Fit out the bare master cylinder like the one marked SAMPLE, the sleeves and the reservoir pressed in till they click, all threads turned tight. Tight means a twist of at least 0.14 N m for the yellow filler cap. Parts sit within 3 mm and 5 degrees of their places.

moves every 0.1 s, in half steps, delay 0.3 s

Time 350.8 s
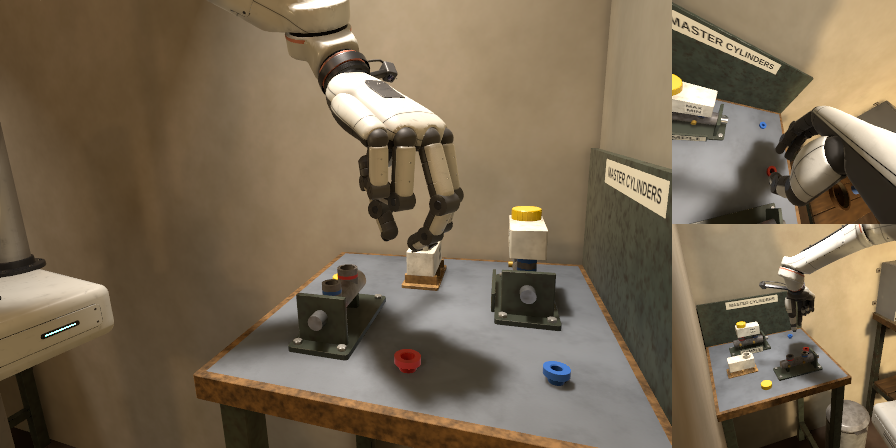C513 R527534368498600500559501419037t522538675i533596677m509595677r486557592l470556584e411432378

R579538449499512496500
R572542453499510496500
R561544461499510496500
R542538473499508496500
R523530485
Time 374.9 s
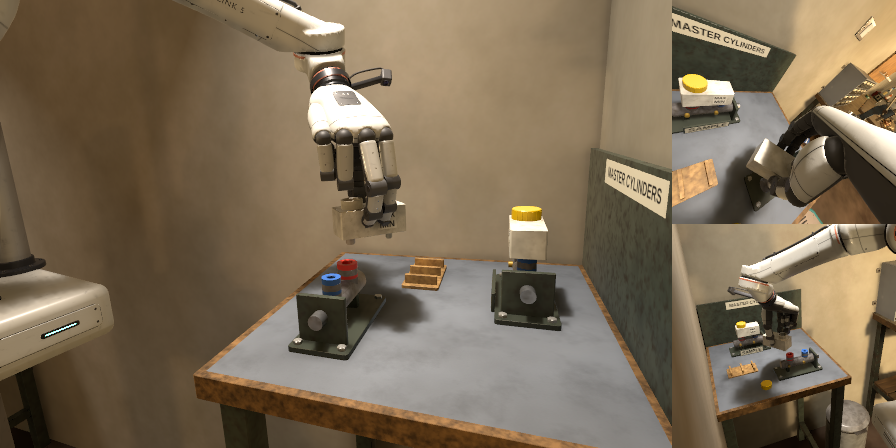C513 R512530401501600500516500401043t522532676i534596678m509596678r486561579l469559572e411434393

R479498479499568502500
R482498480501568502500
R484500482501568502500
R485502484501568502500
R485504486501568502500
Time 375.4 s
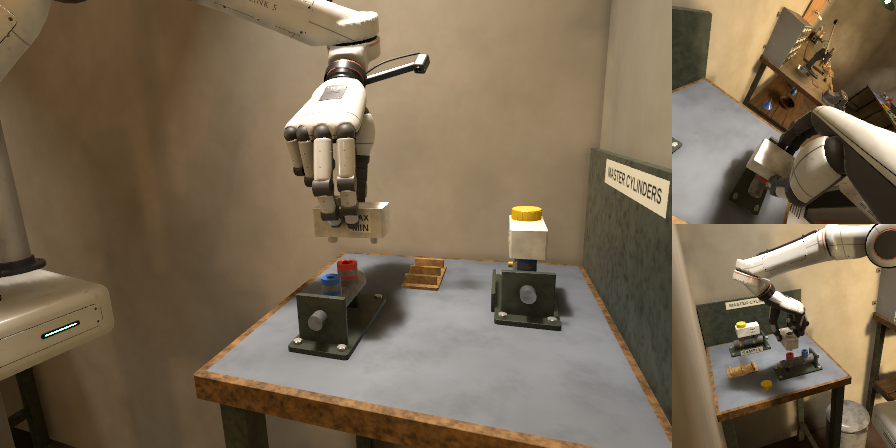C513 R505529395500600500454500411043t522532676i534596678m509596678r486561579l469559572e421442392

R488504487501568502500
R490504488501566502500
R491504490501566502500
R491504492502568501500
R492504494502568499500
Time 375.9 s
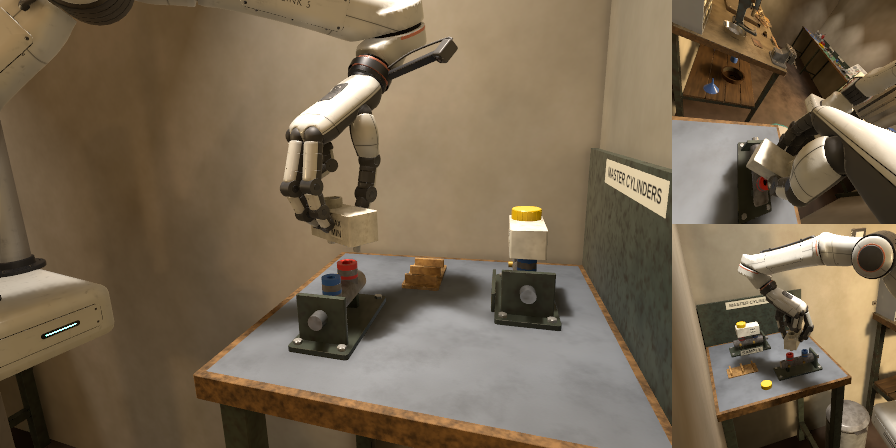C513 R502529391500600499410499456043t522532676i534596678m509596678r486561579l469559572e430450387

R494504495502564499500
R495502497502558499500
R497502497502546499500
R497500497502530499500
R498498499502516499500
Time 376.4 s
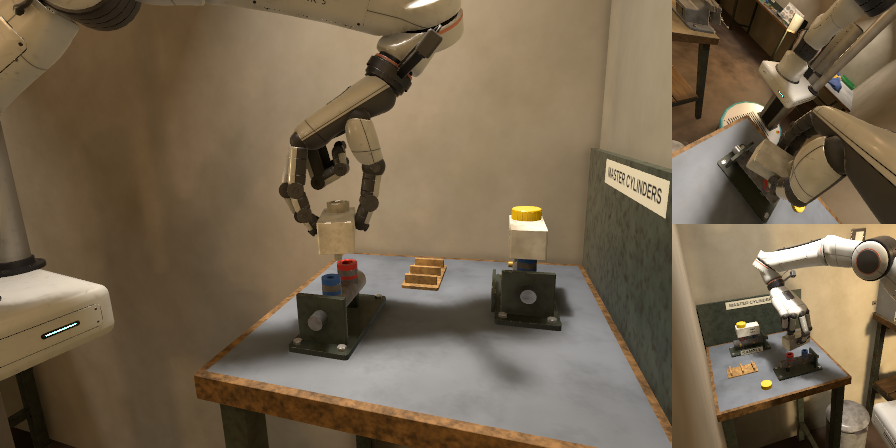C513 R501531390499600499402499518043t522532676i534596678m509596678r486561579l469559572e433451379

hold
hold
hold
R496510499
R496522499499498498500
